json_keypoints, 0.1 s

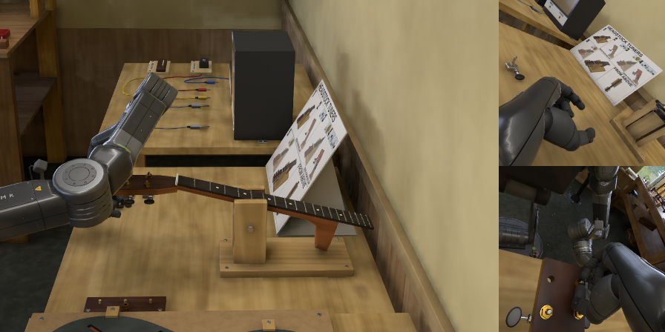R 467 63 193, -1 1 -100, -83 56 1, 2, tips 17 33 106, 18 58 108, 7 43 74, -9 40 66, -21 39 60. L 494 139 78, 79 -57 -22, -59 -81 -2, 21, tips 15 -22 124, 15 -72 126, 6 -44 74, -10 -40 66, -21 -39 59. Base. Camera 295 -1468 865, 28 88 -39, 96 -29 2
{"right": {"points": [467.5, 62.3, 313.2, 475.8, 56.9, 193.2, 457.5, 69.4, 193.4], "thumb": [17.3, 33.4, 106.2], "index": [18.4, 57.8, 107.6], "middle": [6.7, 43.3, 73.8], "ring": [-9.5, 40.2, 65.9], "little": [-20.9, 39.3, 59.7]}, "left": {"points": [399.7, 208.0, 104.1, 482.5, 122.9, 77.5, 506.4, 155.6, 78.2], "thumb": [15.2, -22.3, 124.5], "index": [15.3, -72.1, 125.7], "middle": [6.3, -43.6, 74.2], "ring": [-9.7, -40.2, 65.6], "little": [-21.4, -39.2, 59.3]}, "base": [0.0, 0.0, 0.000]}

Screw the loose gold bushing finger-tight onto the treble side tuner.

{"right": {"points": [466.7, 62.7, 312.8, 474.4, 56.2, 192.8, 458.7, 68.5, 192.8], "thumb": [18.3, 35.4, 105.4], "index": [19.2, 55.4, 106.2], "middle": [6.7, 43.3, 71.2], "ring": [-10.5, 40.2, 63.4], "little": [-20.9, 39.3, 58.2]}, "left": {"points": [435.1, 264.5, 112.0, 489.8, 169.0, 60.0, 521.2, 195.3, 60.7], "thumb": [15.3, -22.2, 124.5], "index": [15.2, -71.8, 125.6], "middle": [6.3, -43.8, 73.9], "ring": [-9.8, -40.1, 65.7], "little": [-21.2, -39.2, 59.3]}, "base": [-0.1, 0.0, 0.000]}
